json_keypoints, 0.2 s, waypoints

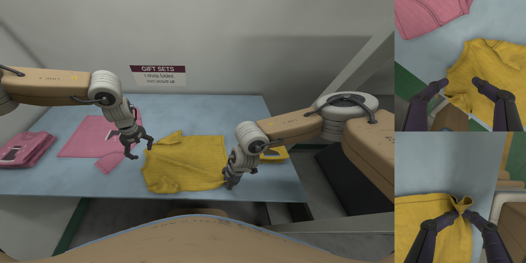R 277 -126 25, 0 6 -100, -100 2 0, 1, tips 0 -9 146, 0 9 147. L 373 239 113, -6 0 -100, 70 -71 -5, 45, tips 0 31 146, 0 -30 147. Base. Head 0 52. Camera 94 1 619, 61 0 -79, 0 -100 0
{"right": {"points": [276.9, -133.5, 144.5, 287.5, -126.5, 24.8, 266.9, -126.1, 24.7], "thumb": [0.0, -8.5, 146.3], "index": [0.0, 8.6, 147.3]}, "left": {"points": [380.2, 238.4, 232.4, 395.6, 215.9, 111.1, 350.1, 262.0, 114.1], "thumb": [0.0, 31.0, 146.2], "index": [0.0, -30.4, 146.6]}, "base": [0.0, 0.0, 0.000], "head": [0.002, 0.908]}

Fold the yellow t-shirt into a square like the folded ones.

{"right": {"points": [276.7, -134.4, 144.4, 287.0, -127.3, 24.6, 267.0, -126.9, 24.6], "thumb": [0.0, 4.7, 140.9], "index": [0.0, -10.6, 138.0]}, "left": {"points": [341.5, 177.1, 235.1, 350.8, 171.3, 111.2, 296.1, 204.3, 122.6], "index": [0.0, -30.5, 146.5]}, "base": [0.0, -0.8, 0.000]}
